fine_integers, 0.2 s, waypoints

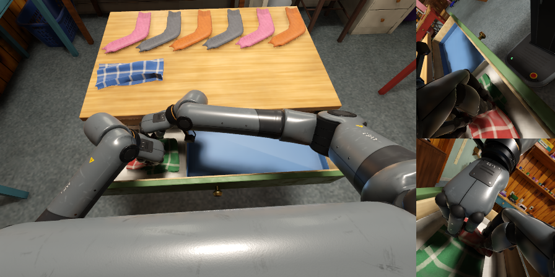R 423 175 61, -6 31 -95, 2 95 31, 0, tips 16 38 125, 24 52 125, 6 51 125, -14 43 56. L 347 174 60, 12 30 -95, 0 95 30, 0, tips 16 -36 124, 24 -51 125, 6 -50 125, -14 -43 57. Base. Head -3 63. Camera 113 -4 660, 45 -3 -89, -6 -100 0
42329,17517,6050,-100,-30389,-4758,0,1619,3835,12487,2391,5225,12548,560,5123,12499,-1356,4276,5625,34711,17395,5956,286,29845,4621,0,1574,-3647,12422,2380,-5092,12508,560,-5024,12476,-1353,-4254,5654,0,0,0,-586,10985

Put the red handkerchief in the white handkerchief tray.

42492,16760,5255,-78,-30319,-5289,0,2020,6782,11219,2294,3554,11857,560,3858,11785,-1338,4233,5629,34557,16545,5256,328,29855,5028,0,1957,-6293,11354,2289,-3691,11920,560,-3833,11821,-1341,-4243,5662,-10,1,3,-587,10978
